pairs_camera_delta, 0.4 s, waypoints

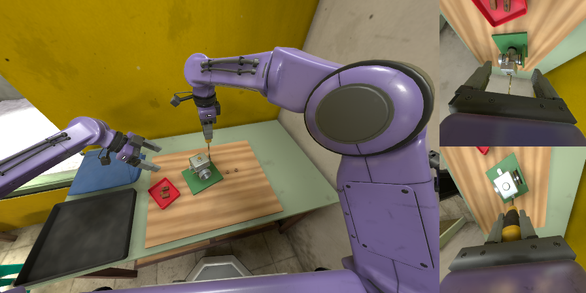R -45 -52 538, 0 68 74, -25 -71 66, 30. L -240 44 558, 63 42 66, -21 -72 66, 85. Base. Camera 640, 0 -67 -74

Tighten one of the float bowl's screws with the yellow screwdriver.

R: position x=-2 y=-3 z=+0 rotation rx=+0.0 ry=-41.3 rz=-44.9 grip=-30 | L: position x=+1 y=-1 z=+1 | base forward=+0 left=+0 turn_left=+0.0
